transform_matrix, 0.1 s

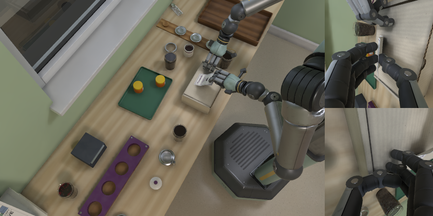R 501 76 88, -12 50 -86, -32 80 51, 0, tips 0 21 109, 23 28 146, 0 20 146, -23 23 147. L 408 147 150, 83 9 -56, -53 -19 -82, 0, tips 0 6 148, 23 -11 146, 0 -7 146, -23 -11 147. Base. Camera 57 777 1288, 32 -27 -91, -65 -76 0
right matrix: -0.938 -0.324 -0.124 0.501 -0.341 0.798 0.497 0.076 -0.062 0.508 -0.859 0.088; gripper: 0.000; thumb: 0.000 0.021 0.109; index: 0.023 0.028 0.146; middle: 0.000 0.020 0.146; ring: -0.023 0.023 0.147
left matrix: 0.182 -0.534 0.826 0.408 -0.977 -0.190 0.092 0.147 0.108 -0.824 -0.556 0.150; gripper: 0.000; thumb: 0.000 0.006 0.148; index: 0.023 -0.011 0.146; middle: 0.000 -0.007 0.146; ring: -0.023 -0.011 0.147
base: 0.000 0.000 0.000

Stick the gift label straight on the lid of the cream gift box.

right matrix: -0.938 -0.323 -0.124 0.500 -0.341 0.803 0.489 0.075 -0.058 0.501 -0.864 0.083; thumb: 0.000 0.021 0.110; middle: 0.000 0.016 0.146
left matrix: 0.185 -0.562 0.806 0.415 -0.977 -0.194 0.089 0.150 0.107 -0.804 -0.585 0.162; thumb: 0.000 0.002 0.146; middle: 0.000 0.002 0.141
